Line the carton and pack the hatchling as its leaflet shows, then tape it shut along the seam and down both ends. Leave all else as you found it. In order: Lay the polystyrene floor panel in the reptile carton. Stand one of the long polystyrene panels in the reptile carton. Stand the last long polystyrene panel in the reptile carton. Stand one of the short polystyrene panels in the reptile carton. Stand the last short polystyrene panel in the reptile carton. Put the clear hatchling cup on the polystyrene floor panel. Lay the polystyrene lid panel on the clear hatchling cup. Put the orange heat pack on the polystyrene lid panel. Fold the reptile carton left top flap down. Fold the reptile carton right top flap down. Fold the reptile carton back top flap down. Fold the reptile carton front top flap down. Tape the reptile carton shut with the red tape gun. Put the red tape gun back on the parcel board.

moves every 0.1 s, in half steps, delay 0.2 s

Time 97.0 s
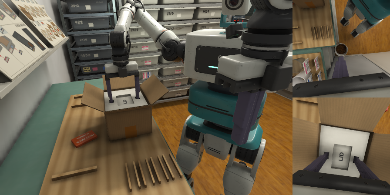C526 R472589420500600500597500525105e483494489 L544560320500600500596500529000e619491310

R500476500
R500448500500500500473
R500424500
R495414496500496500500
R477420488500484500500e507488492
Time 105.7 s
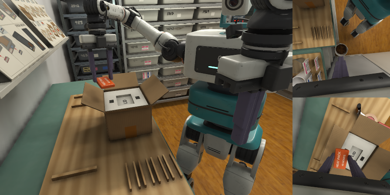C526 R457561417500599489589505545055e481507496 L544560320500600500596500529000e619491310

R557510526497526490500
R531506515
R509502503501504498500
hold
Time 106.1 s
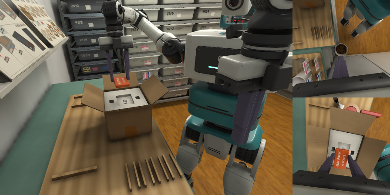C526 R471564423504599486597500525055e490507504 L544560320500600500596500529000e619491310

hold
hold
R499524502504500501500
R497552501508502503500
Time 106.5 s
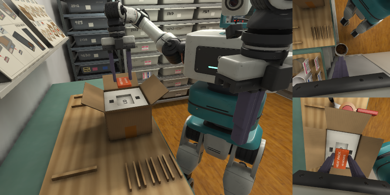C526 R471564423504599487597499525055e490507503 L544560320500600500596500529000e619491310

R498566499509502503500
R498566499507500504500
R498558499503500503500
R498544499502500501500
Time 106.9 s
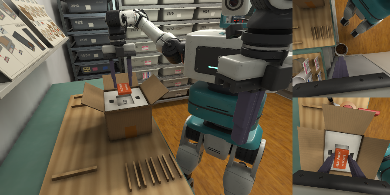C526 R471575423502600492597500524055e486508501 L544560320500600500596500529000e619491310

R500530500
R500520500500500500511
R500510500
hold
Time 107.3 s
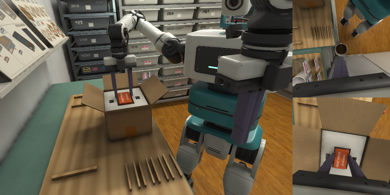C526 R471584423502600494597500524055e485509500 L544560320500600500596500529000e619491310

hold
hold
hold
R500474500
R500446500500498500460
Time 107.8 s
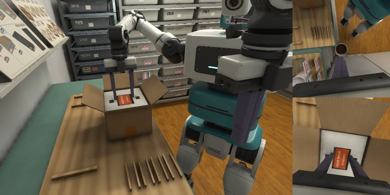C526 R471585423502600494597500524066e485509500 L544560320500600500596500529000e619491310

R498434499499490502460
R498438499499480502460
R496454499499472502500
R494472498500466500460
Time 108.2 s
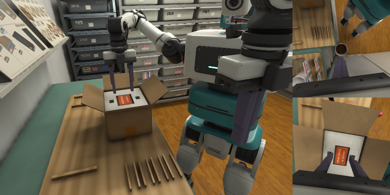C526 R471574423501600493596501529063e486508501 L544560320500600500596500529000e619491310

R492484499499462502500e487510494
R492488499499462502500
R494488498501462503500
R492490497501462503500
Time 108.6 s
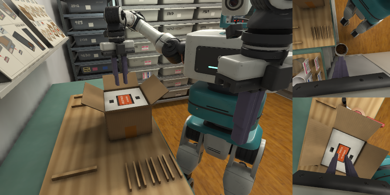C526 R469568423501600493585503553021e483511500 L544560320500600500596500529000e619491310

R492492497499464502500
R494492498499464502500
R494490500499462504500
R494492500499462502500
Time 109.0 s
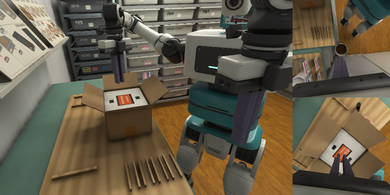C526 R468565422502600493566504575012e479515499 L544560320500600500596500529000e619491310

R494492498499464502500e493504496
R492492497499464502500e503486497
R494490498499462504500e503488497
R494492498499462504500e503490497
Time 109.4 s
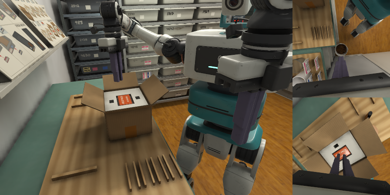C526 R466563422502600493542506590012e478515498 L544560320500600500596500529000e619491310

R494492498499466502500e505484498
R494492498499472502500e501490496
R496496499499482502500e499498497
hold
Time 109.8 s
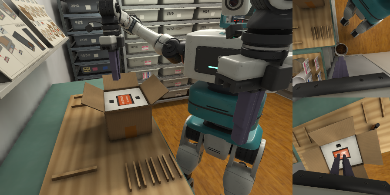C526 R465561421502600493516507598012e478513497 L544560320500600500596500529000e619491310

hold
hold
B500500496
B500500486
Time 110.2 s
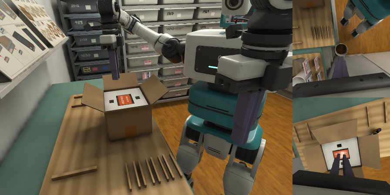C526 R465561421501600493511507599012e478513497 L544560320500600500596500529000e619491310

B500500472
R501500504 L497500501 B500500458
B500500447
B500500438
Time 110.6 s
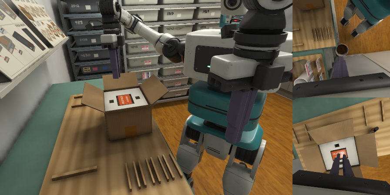C526 R465561428501600493517507598012e485513506 L538560322500600500597500523000e610491308

L499500502 B500500431
B500500428
R499500502 B500500428
B500500432
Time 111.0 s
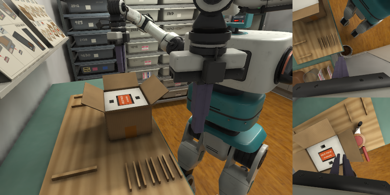C526 R470561452499600492536507593012e505514524 L521561334500600500600500504000e587491305

B500500439
B500500448
R501500498 L501500498 B500500459
B500500473
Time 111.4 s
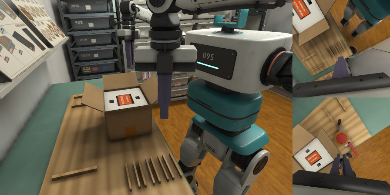C526 R479561474498600493553507584012e527514537 L505560348500600500599500484000e566491307

B500500488
R499500497 L501500496
hold
hold
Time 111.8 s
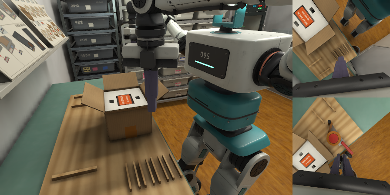C526 R483561481497600493559507580012e533514540 L501560354500600500597500477000e560491308

hold
R489506496495488502500 L496506507508492501512
R477514492489476502500 L491514514518482502500
R472518490484470503500 L485518518525478502500
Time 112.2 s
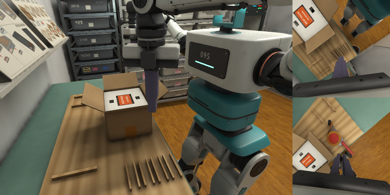C526 R482561481497600493558508581012e532515540 L501560353500600501597500478000e561492307

R469518491484468503500 L485520520525478502500
R470516490486468504500 L487518521527476503500
R468518489485468506500 L485518520527476503500
R470518490484468505500 L485518520527476503500
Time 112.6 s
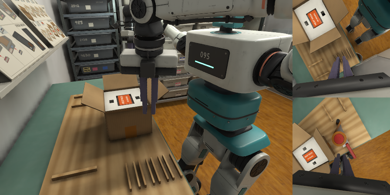C526 R476565479498598480538519591012e528523541 L498564357497598518600504494012e562497301

R472518490484468505500 L485518520527476503500
R470518490484468505500 L485518520527476503500
R470516490484468503500 L485518520527476503500e516524478
R470518490486468504500 L483518519527476503500
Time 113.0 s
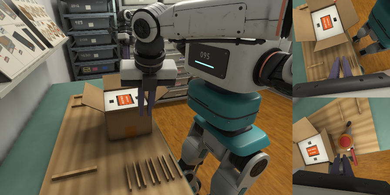C526 R469569476501595468514531594012e525528541 L494568362490593536599505514012e565503296

R472522488485468506500 L482520521525476502500
R475528485485468506500 L480526527525476502500
R480534478486472504500 L478532533522480503500
R490542473490482503500 L479538535514488503500
